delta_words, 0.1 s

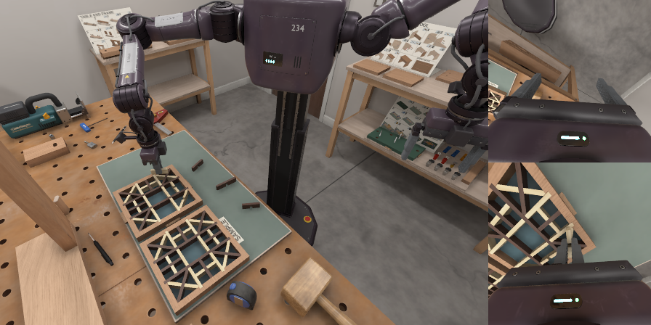R -320 630 649, 0 100 0, -9 0 100, 7. L 442 411 441, 0 100 0, 92 0 -38, 110. Base. Camera 702, -1 68 73, 100 2 0

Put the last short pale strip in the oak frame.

R right 16 near 50 ccw 9 close 7 L right 0 B500500500
